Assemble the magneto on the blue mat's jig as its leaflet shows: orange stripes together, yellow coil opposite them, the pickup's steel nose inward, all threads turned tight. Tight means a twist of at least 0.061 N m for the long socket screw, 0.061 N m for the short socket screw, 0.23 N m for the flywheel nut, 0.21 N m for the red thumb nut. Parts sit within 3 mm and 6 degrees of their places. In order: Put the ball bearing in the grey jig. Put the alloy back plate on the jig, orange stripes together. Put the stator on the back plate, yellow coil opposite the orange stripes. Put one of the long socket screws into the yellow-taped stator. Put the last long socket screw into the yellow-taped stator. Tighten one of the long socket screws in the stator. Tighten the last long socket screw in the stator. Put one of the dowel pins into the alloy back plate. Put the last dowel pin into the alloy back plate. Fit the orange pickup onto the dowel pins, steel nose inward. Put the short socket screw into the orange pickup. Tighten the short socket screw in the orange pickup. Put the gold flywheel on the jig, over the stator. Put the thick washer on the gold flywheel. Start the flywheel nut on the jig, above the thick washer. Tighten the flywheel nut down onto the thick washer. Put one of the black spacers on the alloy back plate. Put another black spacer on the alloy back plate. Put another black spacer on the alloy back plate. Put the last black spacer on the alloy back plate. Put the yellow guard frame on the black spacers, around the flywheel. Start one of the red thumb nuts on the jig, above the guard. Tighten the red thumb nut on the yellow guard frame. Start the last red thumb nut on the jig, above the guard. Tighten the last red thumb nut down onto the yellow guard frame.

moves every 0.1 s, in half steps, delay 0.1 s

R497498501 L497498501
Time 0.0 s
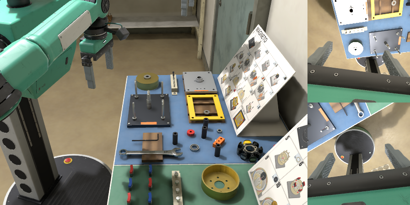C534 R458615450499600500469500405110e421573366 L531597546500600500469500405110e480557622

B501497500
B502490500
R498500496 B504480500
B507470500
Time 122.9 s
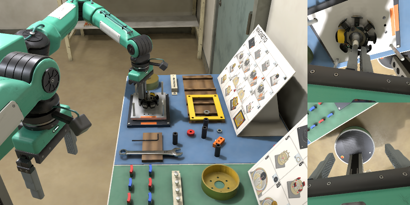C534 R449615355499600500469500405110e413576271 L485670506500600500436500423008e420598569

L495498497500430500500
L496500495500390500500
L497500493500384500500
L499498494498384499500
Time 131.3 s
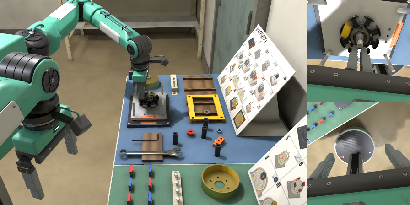C534 R449615355499600500469500405110e413576271 L485670505500600500490500401006e420598569

hold
L498498499500530500500
L500498500500558500500
L498498499500488500500
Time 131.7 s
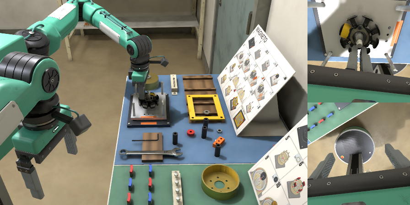C534 R449615355499600500469500405110e413576271 L485670505500600500480500402006e420598569

hold
hold
hold
hold
L498498499501500498510
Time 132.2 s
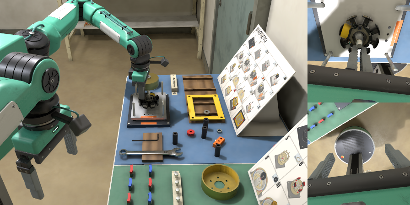C534 R449615355499600500469500405110e413576271 L485670505500600500485500401006e420598569

L498498499501500498506
L497496498
L497486498
L497472501
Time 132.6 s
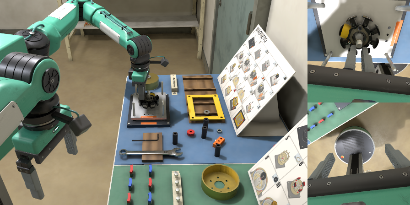C534 R449615355499600500469500405110e413576271 L485669505500600501485501401012e420597569

L497456501
L501444503
L517448518500498500500
L536462539500496500503
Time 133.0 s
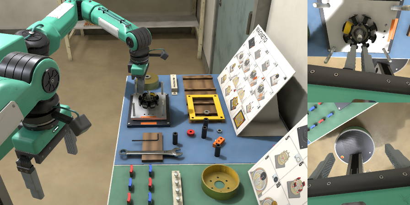C534 R449615355499600500469500405110e413576271 L485661506500600501485501401012e419597570

L556474560500494500500
L571484577500490500500e513510499
L577494586500490500500
L579502587501490498500
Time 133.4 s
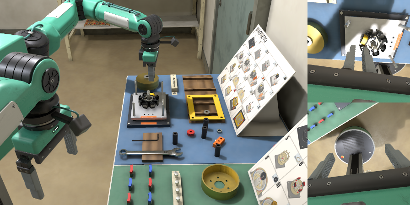C534 R449615355499600500469500405110e413576271 L497655518500600500490500400015e419598569

L576518585501490498500
L571534577501490498500
L553552557501492498500
L533562537
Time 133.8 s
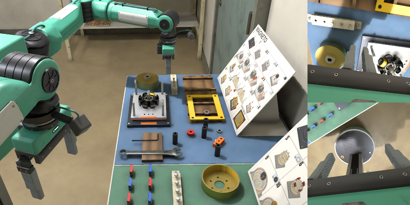C534 R449615355499600500469500405110e413576271 L513659537500600500498500400015e426599568

L514554519
L504534505
L498514499
L498502499
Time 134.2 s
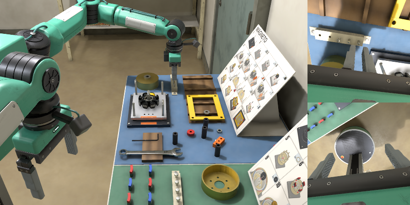C534 R449615355499600500469500405110e413576271 L518671543500600500499500400015e430601567

hold
hold
L499514502500498500500
L499530502
L500534500
